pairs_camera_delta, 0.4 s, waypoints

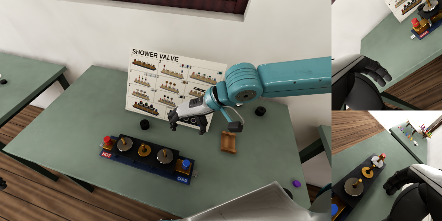R 70 59 507, 3 65 76, -96 -19 21, 70, tips 15 4 124, 24 90 125, 6 89 125. L -466 234 413, 0 64 77, -13 76 -64, 56, tips 15 -11 124, 24 -82 126, 6 -83 125. Base. Head -19 50. Camera 621, 0 -64 -77

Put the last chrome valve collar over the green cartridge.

R: position x=+132 y=-48 z=+58 rotation rx=-2.1 ry=+14.3 rz=+11.6 grip=-1 thumb thumb_x=+0 thumb_y=-1 thumb_z=+0 index index_x=+0 index_y=+0 index_z=+0 middle middle_x=+0 middle_y=+0 middle_z=+0 | L: position x=+0 y=+0 z=+0 grip=+1 thumb thumb_x=+1 thumb_y=+1 thumb_z=+0 index index_x=+0 index_y=+0 index_z=+0 middle middle_x=+0 middle_y=+0 middle_z=+0 | base forward=+0 left=+0 turn_left=+0.0
